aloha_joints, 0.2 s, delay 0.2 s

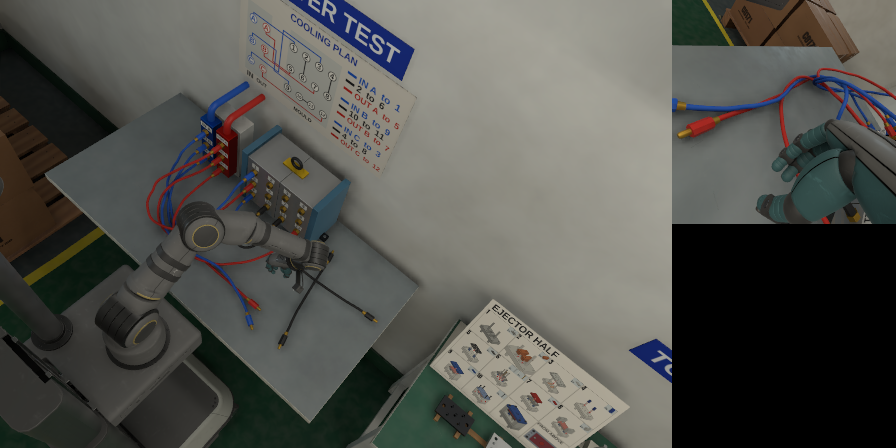R joints -3 48 -41 90 -127 -82 21, 450 -121 103, 10 -10 -99, -21 97 -12, 24, tips 12 21 105, 18 57 105, 3 57 105. Torso joints 576. Base. Camera -75 -430 1392, 50 19 -84, 61 -77 19
[-0.052, 0.835, -0.708, 1.567, -2.215, -1.430, 0.366, 0.30, 0.012, 0.021, 0.105, 0.018, 0.057, 0.105, 0.003, 0.057, 0.105, 0.576, 0.000, 0.000, 0.000]

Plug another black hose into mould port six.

[0.235, 1.114, -0.728, 1.196, -2.389, -1.795, 0.344, 0.30, 0.013, 0.020, 0.105, 0.018, 0.057, 0.105, 0.003, 0.057, 0.105, 0.576, 0.000, 0.000, 0.000]
